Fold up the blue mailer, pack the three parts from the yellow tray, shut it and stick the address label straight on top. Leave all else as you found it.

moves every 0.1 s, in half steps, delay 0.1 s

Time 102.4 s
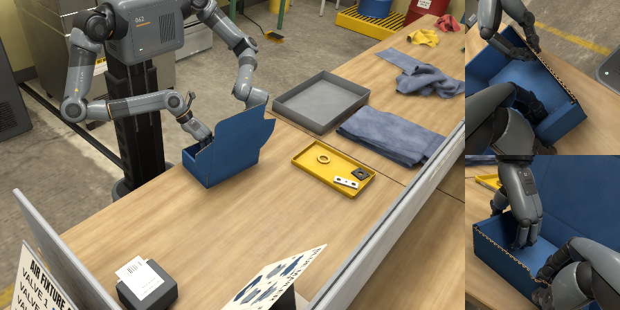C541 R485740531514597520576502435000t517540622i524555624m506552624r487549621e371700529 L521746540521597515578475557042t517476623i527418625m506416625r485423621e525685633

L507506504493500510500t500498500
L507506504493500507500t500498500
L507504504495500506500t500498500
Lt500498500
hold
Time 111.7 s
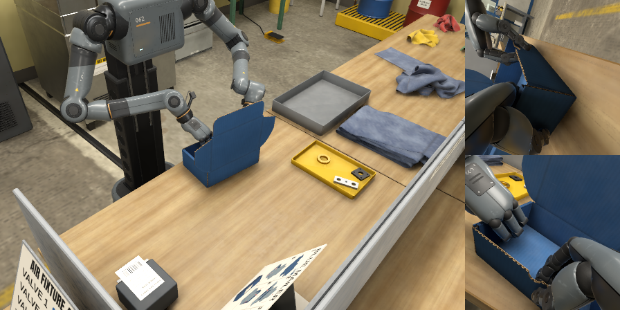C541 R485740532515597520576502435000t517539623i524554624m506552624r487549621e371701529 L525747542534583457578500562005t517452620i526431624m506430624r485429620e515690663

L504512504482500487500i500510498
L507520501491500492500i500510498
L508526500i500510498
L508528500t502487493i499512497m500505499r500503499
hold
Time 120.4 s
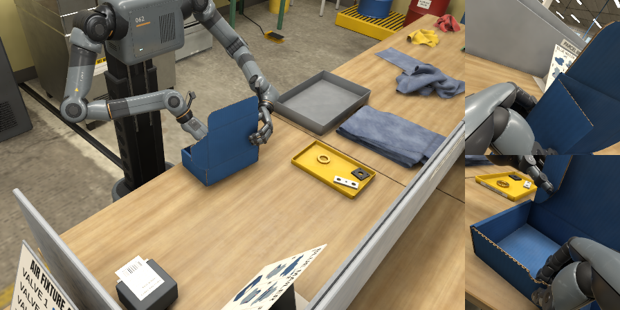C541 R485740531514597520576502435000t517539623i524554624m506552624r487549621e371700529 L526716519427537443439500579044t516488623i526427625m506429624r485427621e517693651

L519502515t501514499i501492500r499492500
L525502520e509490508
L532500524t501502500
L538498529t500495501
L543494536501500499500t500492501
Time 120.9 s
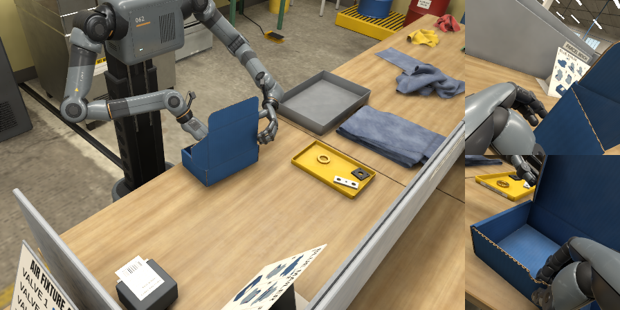C541 R485740531514597520576502435000t517539623i524554624m506552624r487549621e371700529 L532715525427537443439500579065t517501623i527419624m506419624r484419621e518691655

L552486544504500496500t499491501
L546486539504500496500t500493500
L524496522503500497500t500494500
L509502505t500495500
hold
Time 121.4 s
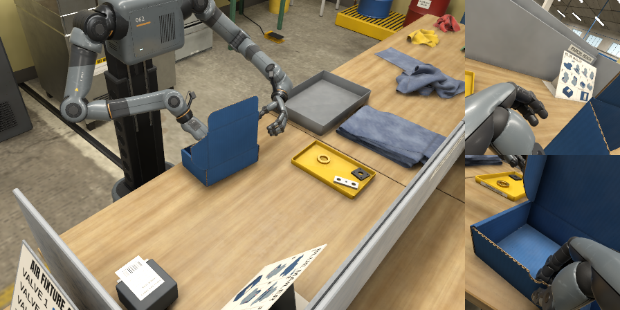C541 R485740531514597520576502435000t517539623i524554624m506552624r487549621e371700529 L540713532428541444438500579054t517490623i527419625m506419624r484419621e519688659

hold
R497514500t501515494i499490495m500498499 L501506514503502497500t500495500i500505500m500505500r500505500
R497512500t500501500i500499500m500499500 L498508526504504496500t500490500i499511500m500510500r501510500
Rt500499500i500501500m500501500r500501500 L499510531505504494500t500488500i499512500m500511500r501512500
R499510501t500499500i500501500m500502500r500502500 L497510533504506493500t500489500i499510500m500510500r501510500
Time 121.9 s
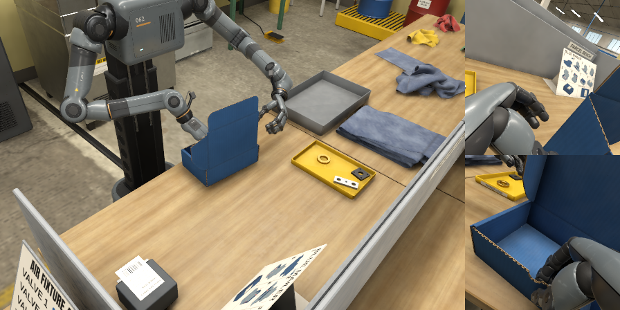C541 R485740531514597520576503435000t517537623i524555624m506552624r487549621e371700529 L540713536428545446440500580035t517480623i526428625m506428624r485428621e519687662

R499506501t499499500i500502500m500503500r500503500 L495510533504506493500t500496500i500505500m500504500r500504500
R500500500t500498500i500502500m500503500r500503500 L490510532507506493500t500498500i500503500m500503500r500502500
R501494501t500492500i501509500m500510500r499510500 L482512535511508488500t500501500i500501500m500500501
R503488503t500487500i501514500m500515501r499515500 L468512536513510482500t500494499i500504499m500502500
R505474507499504499500t500483500i502518500m500513500r498517500e495494493 L444514532521514471500t500499500i500501500m500501500
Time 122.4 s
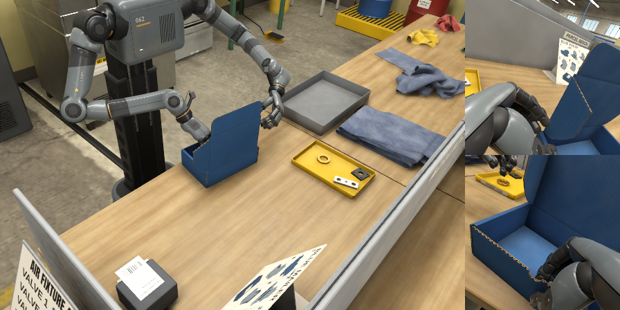C541 R484739531513597520576503435018t517530623i525564624m506563624r486560621e371700529 L535716545431556455445500584024t517474623i525435624m506433625r486433621e519682670

R506460511497506497500t500485500i501515500m500516500r498518500 L419518527531518460500t500496499i500502499m500502499
R506452514497504497500m500511500r499513500 L400520518536518454500t501490498i500505499m500503499
R505452510497504497500r499508500 L393522505535514453500t500500501i500498500m500499500
R488460492501504496500 L397522488525502455500i500497501m500499501
R469470469505502491500 L402520471515494460500
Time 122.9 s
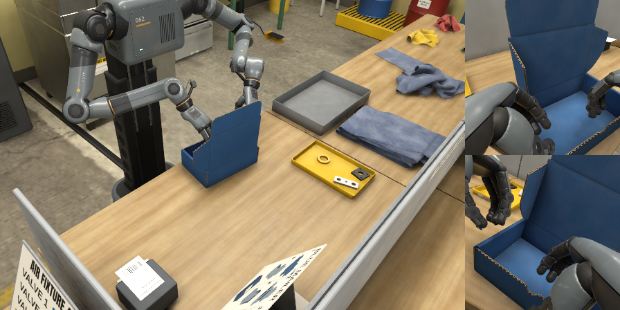C541 R483726532518597519573500431048t517515623i526579624m506579624r485579621e372700529 L507723548460590485453494588020t517471624i525435624m506434625r486433621e521680671

R442480439511498488500 L407518459510490466500
R424484417515498487500 L413520456507488471500t500501500
R419488408519498485500e375410483 L435522465505490480500
R425490410522496482500 L462526479501494487500
R436492415524494479500 L488534492
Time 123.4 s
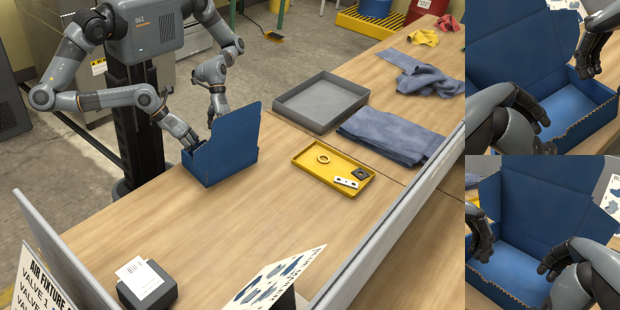C541 R465722511529590533574500433048t517515623i526579624m506579624r485579621e345682525 L491728539479597487446500584022t517472624i525434625m506434625r486433621e511696655

R447496422527492479500e437374465 L503538500
R458498427526494480500e465374452 L506536503
R471500433523498480500e488416465 L503530500
R479500440522498482500e497472489 L504526498
R487500445522498482500e509528505 L506524500500500500500
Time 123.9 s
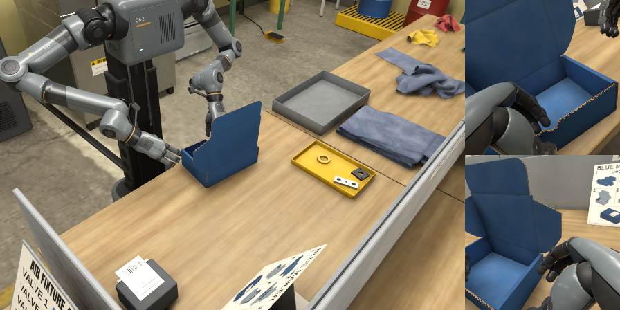C541 R455720492543573553578500437048t517515623i526579624m506579624r485579621e337660517 L491736539480597487446500584022t517472624i525434625m506434625r486433621e509697656

R503500446525498482500 L504524501
R528500439526502480500 L501520501
R555502431525506482500
R578504425525508485500
R591504421522510488500
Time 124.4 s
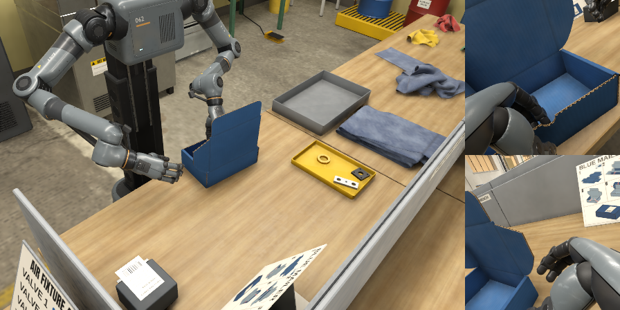C541 R464719474556551566576501435048t517515623i526579624m506579624r485579621e352678514 L491739539480597487446500584022t517472624i525434625m506434625r486433621e508698656

R590504425521512489500
R578504435517512491500
R553502456511510494500 L501502501
R525502482
hold
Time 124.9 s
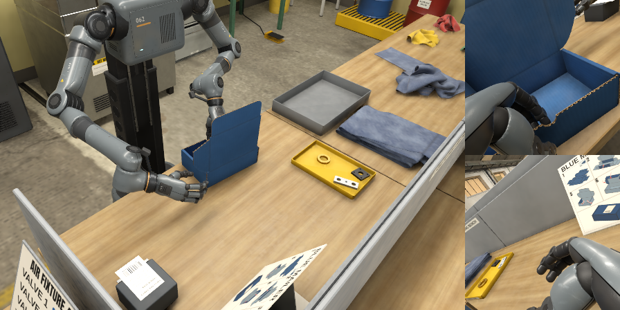C541 R482720460564537567571505430048t517515623i527579624m506579624r485579621e374684509 L491740539480597487446500584022t517472624i525434625m506434625r486433621e508698656

hold
hold
hold
hold
hold
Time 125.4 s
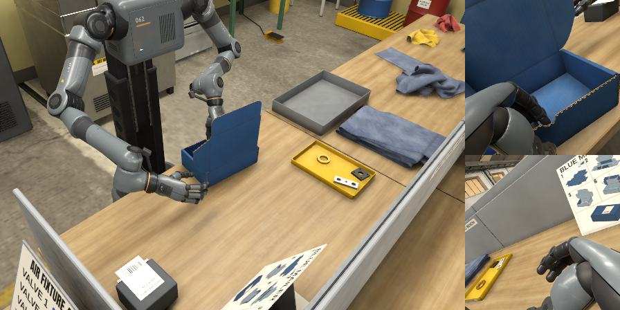C541 R481720460565537567570505429048t517515623i527579624m506579624r485579621e373684509 L491740539480597487446500584022t517472624i525434625m506434625r486433621e508698656

L503500503
hold
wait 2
R506502508 L500502503t500494500i500505500m500506500r500504500
R512502514e501496496
R515502516 Lt500494500i500505500m500506500r500504500
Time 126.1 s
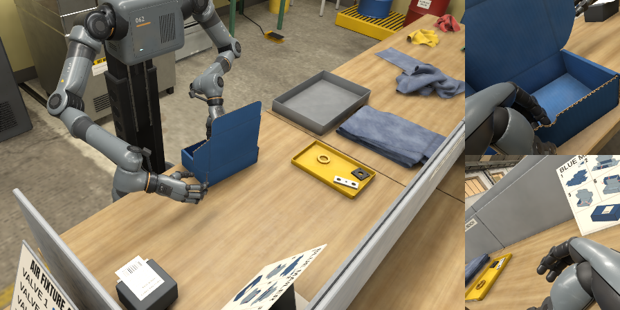C541 R482720461564537567570505429048t517515623i527579624m506579624r485579621e373684509 L491739539480597487446500584016t517470624i525437625m506437625r486435621e508698656

R516500515500498500500 L500502503t500494500i500505500m500506500r500504500
R518502516 Lt500495500i500505500m500506500r500504500
R518502516 L499502501t500494500i500505500m500506500r500504500
R516502518 Lt500494500i499506500m500505500r500504500
R513502515 L500502503500498500500t500498499m500502499r500505500
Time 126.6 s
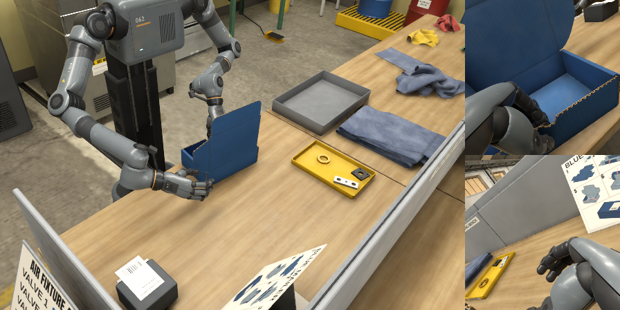C541 R486720464564537568571505430048t517515623i527579624m506579624r485579621e374684509 L491739539480597487446500584001t517462624i524444625m506446626r486442621e508698656

R511502515 Lt501489495i500506497m500504497r501509500
R509502514 L500504503t503478490i499511494m500507496
R505504513 Lt504469485i499515492m500509495
R498504514 L501504501501500501500t504471486r500505498
R480504528 L501510501506500503500r500506497
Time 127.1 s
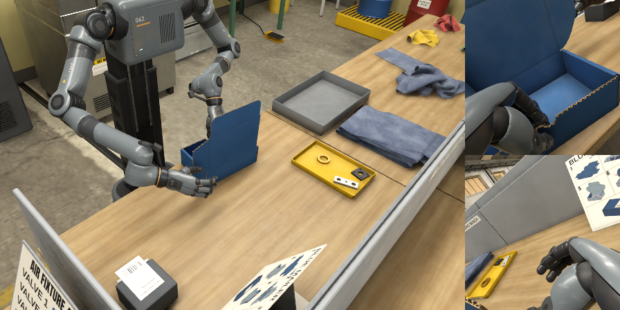C541 R488721467564537567571505430048t517515623i527579624m506579624r485579621e373685509 L490740539480597487445500584000t517460623i524446624m506447624r487449622e508698656

R467506543 L501514501509500505500
R466510553 L501518501509500505500r500505498
R472512555 L501518501506500505500
R487512559500504500500
R504508561499510499500t499495501i500500501
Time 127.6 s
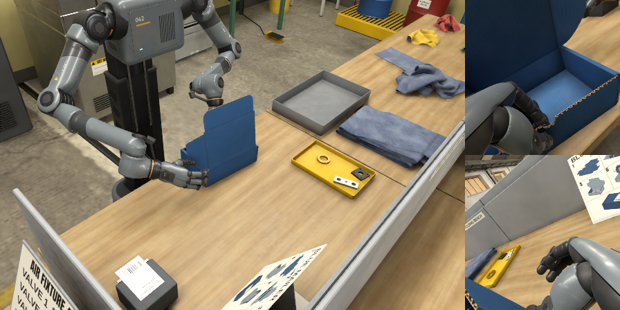C541 R480722479565537567570505429044t518519623i527579624m506579624r485579621e360685515 L490740539477597491446494584000t517460623i524446624m506447624r487449621e509698654

R521498557497510497500t498494501e471488506 L500518503
R535488548497510497500t498493500e485480489
R548482536497512497500t499494500e501480482
R552480529497510497500e511502494
R538484518499506499500e509512505
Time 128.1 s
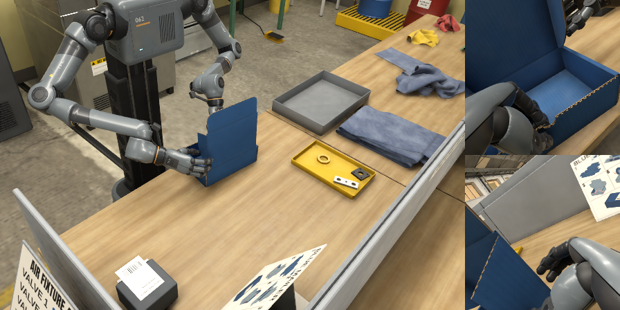C541 R488719491572538558563500422051t515512623i526579625m506579624r485579621e358682513 L491740539477597491446494584000t517460623i524446624m506447624r487449621e509698653

Rt502500501
hold
Rt503502500 Li499514494m500507497
hold
R507500504t502502500i500497500m500498501r500497500
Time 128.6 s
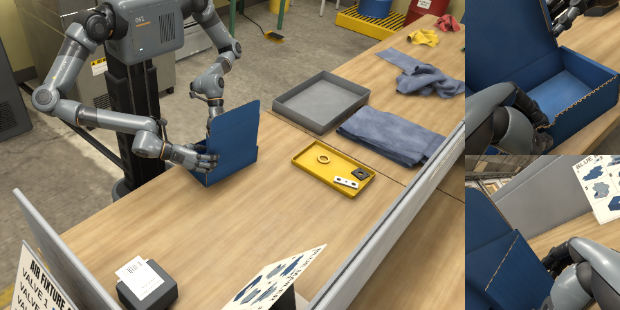C541 R490718492572538558562500422050t516512624i526579625m506579624r485579621e359683514 L491740539477597491446494584000t517460623i524446624m506447624r487449621e509698653

R510498507t501505500i499494500m500495501r500495500
R515498508t501501500m500495500
R517498508i499494500m500494500r500495500
R519498509i499494500m500494500r500495500 Lt505472487r500506497
R519498509i499494500m500494500r500495500
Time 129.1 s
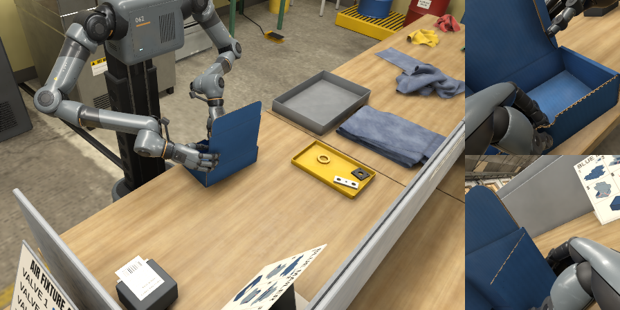C541 R492717493573538558562500422042t516514624i526572625m506572625r485573621e361686516 L491740539477597491446494584000t517460623i524446624m506447624r487449621e509698653

R516500509i500498500m500494500r500495500
R515498508m500494499r500495500
R514500505t501507500i500495499m500498499r501493500
R513500504t502519497i499489497m500497498
R513500504t503529494i499484495m500495498r500495499
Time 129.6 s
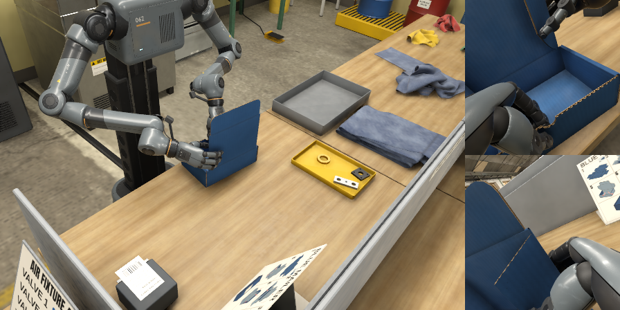C541 R495717494572538558562500422034t516516624i525566625m506566624r486565621e363688517 L491740539477597491446495584000t517460623i524446624m506447624r487449621e509698654

R511500502t503528493i499485495m500494498r500495498
R511500502t502521494i499484495m500491498r500496499
R509500502t500505499i499490497m500494499r500499500
R509500502t500502500i499490498m500496500r500499500
R510500504t500507498i499490497m500497500
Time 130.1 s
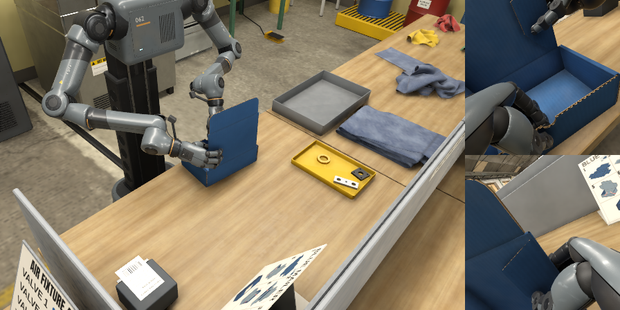C541 R497716494573538558562500422005t517534621i524555622m506557622r486560620e365689517 L490740539477597491446494584000t517460623i524446624m506447624r487449621e509698654

Rt501512496i499490496m500497499r500499500
R507502504t501515495i499489496m500496499r500499500
Rt502518494i499488495m500495498r500498500
Rt502517494
Rt502521492i499484493m500492497
Ri499483493m500491497r500498499
R506496505 L500506506
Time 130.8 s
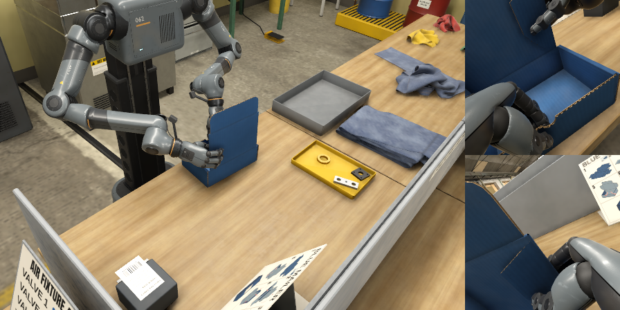C541 R498716494573538557562500421004t516534621i524553623m506555623r486558620e365689517 L491740539477597491446495584000t517460623i524446624m506447624r487450621e509698654

R506490505t503522492 L500496506
R504488504t502519493i499486494m500493497r500499500 L501486501
R500490503t501512497i499490497m500495498r500501501 L501480501
R500494506i499490496
Rt501509498i499492497m500496498 L501498501
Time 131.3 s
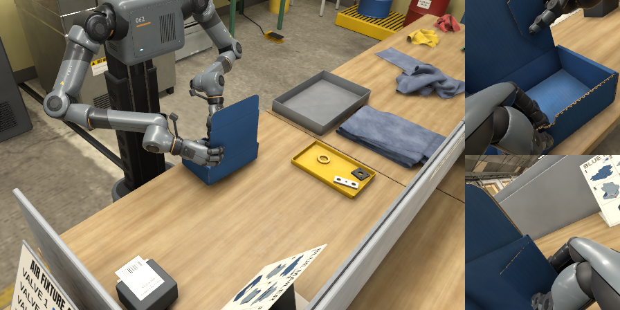C541 R498714494573538558562501421004t516533622i524552624m506555624r486558620e365690517 L490737539476597492446494584000t517460623i524446624m506447624r487450621e509698653

Rt501508498i500494497r500499500
Rt501507498i500495498
Rt501506498
Rt501507498
Rt501508498i500494498
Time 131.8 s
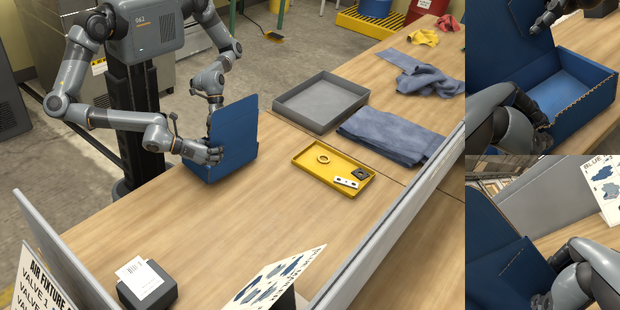C541 R498713494573538558562501422005t516532622i524552624m506554624r487557620e365690517 L490737539476597492446493584000t517460623i524446624m506447624r487450621e509698653

R502500507t501510497i500493497m500495497r500499500
hold
Rt501511497i499492497m500494497
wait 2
R503502506 L503500503 B503499500
B512499500
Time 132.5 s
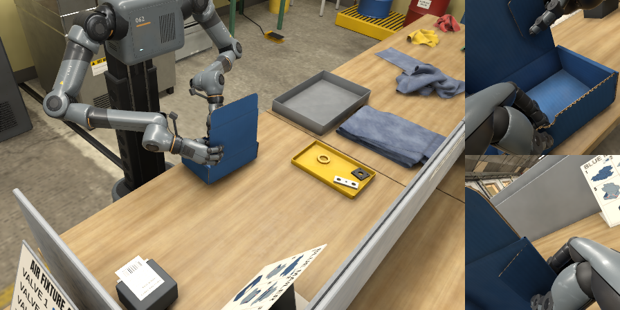C541 R498713494573538558562500422005t516532622i524552624m506554624r487557621e365690517 L490737539476597492446493584000t517460623i524446624m506447624r487450621e510698653

Lm500506498 B525499501
R507506498500500500500t501510498i500493498 B538500507
B549501512
B557501511
Rt501508498i500494497m500495498 B561501508
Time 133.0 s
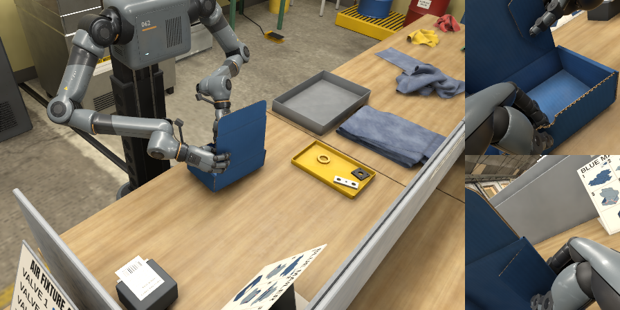C541 R509713480574537556561500421005t516532623i524552625m506554624r487557621e378690502 L502736525476597492447494584000t517460623i524446624m506447625r487450621e525698636

Rt501507499i500495498m500496499 B563501507
Rt501506499i500496498 B561502507
Rm500497499 B557502506
Rt501505499i500496499 B549502504
Rt501503499m500498499 B539502502
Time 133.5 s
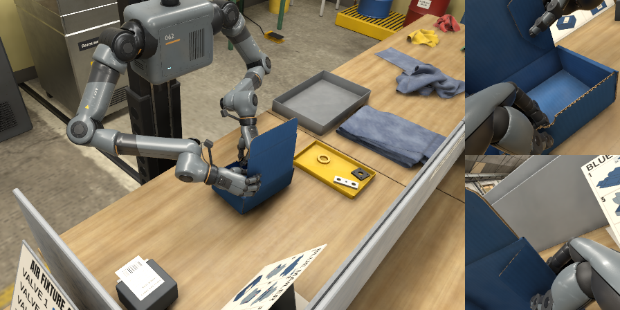C541 R532714456573537557562500421005t516531623i524552624m506554625r487557621e401690479 L525737501476597492446493584000t517460623i524446624m506447625r487450621e546698614

B526502501
Ri500497499r500501500 B513502499
Ri500497498
hold
hold
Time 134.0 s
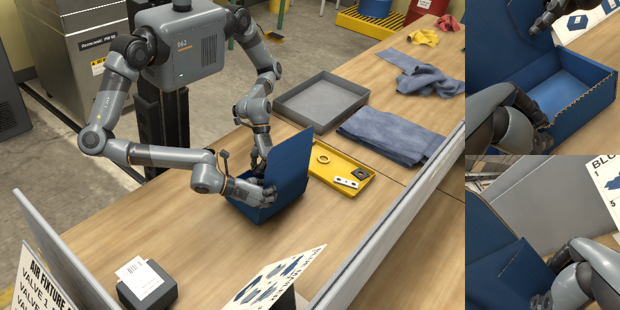C541 R539713450573538558562500422006t516531623i524552624m506554625r486558621e406690473 L531736495476597492446493584000t517460623i524446624m506447625r487450621e550698609

Rt500505499i500496499m500497499
Rt500506498i500495498m500496498r500499500
Rt500507498
Rt501506498i500495498
hold
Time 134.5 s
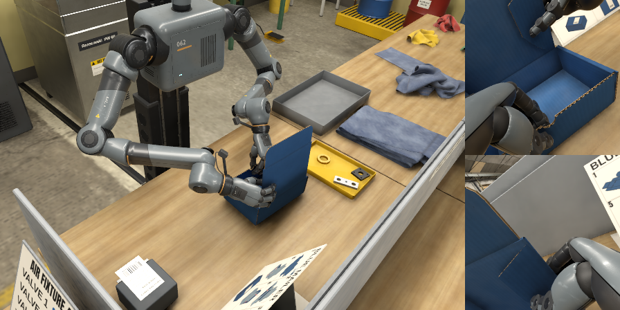C541 R539714450573538557562500421005t516531623i524552624m506554624r487557621e406690474 L531737495476597492446493584000t517460623i524446624m506447625r487450621e550698609

Rt501508498i500494498m500496498r500499500 L501502501
Rm500495498 B500500500
R522502493500496500500 L517502491500496500500
R549502479500492500500 L537502477500492500500
R566504468499490501500t501510498m500495497r500499500 L551502465500490500500
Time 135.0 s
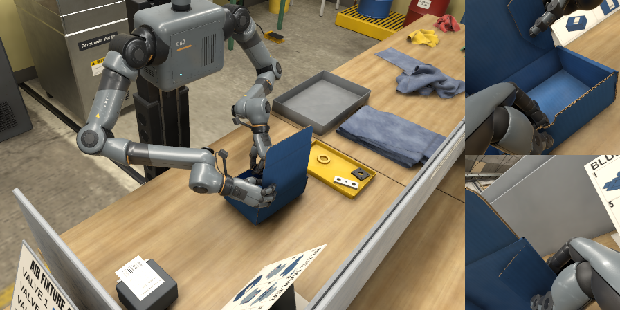C541 R541713449572537559563500423005t516531623i524552624m506554624r487557621e410687469 L533736493476597492444494583000t517460623i524446624m506447625r487450621e551698607

R571506467499490501500t501511497i500494498 L553504462500490500500
R554504476500492500500t501512497m500494497r500498499 L540506471500492500500
R531504490t501510497 L523506486500494500500
R511508499499498501500t501509498m500495498 L508510497
R504514504t501508498r500499500 L501514501
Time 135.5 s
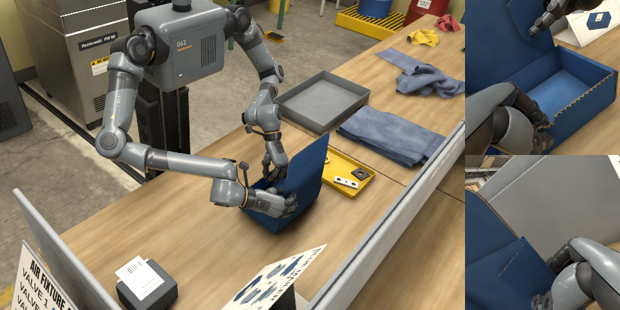C541 R554715442568537564569500427005t516532623i524552625m506554624r487556621e424685463 L543738486476597490439493579000t517460623i524446624m506447625r487450621e552698602

R503512503t501507498i500495498m500496498r500500501 L501514501
R503508503t501506498 Lm500507496r500506497
Ri500496498m500497498r500498499
Rt501505499i500497499m500498499
Rr500498499
